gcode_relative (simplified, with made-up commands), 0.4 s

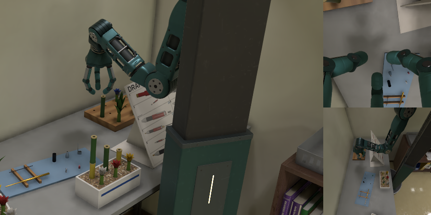R 372 173 203, -6 -3 -100, -98 21 6, 32, tips 0 -25 152, 21 12 152, -21 12 152. Base. Camera -1278 756 988, 80 -41 -43, -41 -91 10

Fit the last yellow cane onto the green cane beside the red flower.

G91 G1 X75.9 Y-57.0 Z-16.6 A0.1 B0.0 C-14.4 S32.3
